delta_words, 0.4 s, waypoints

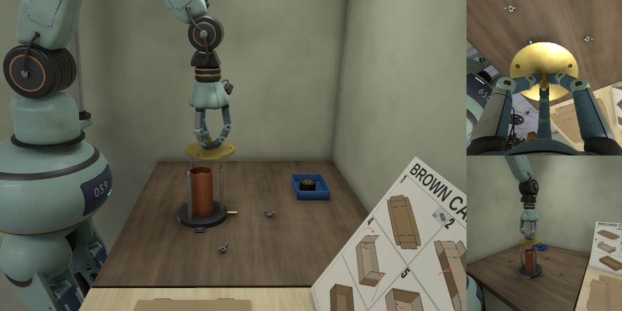R -58 282 852, 0 100 1, 50 0 -87, 12, tips 0 -14 146, 11 7 146, -12 7 146. Camera 1274, 0 35 94, 100 0 0

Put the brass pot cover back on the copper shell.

R left 22 down 11 near 20 tipaway 0 close 12t500515492i481488487m519489488
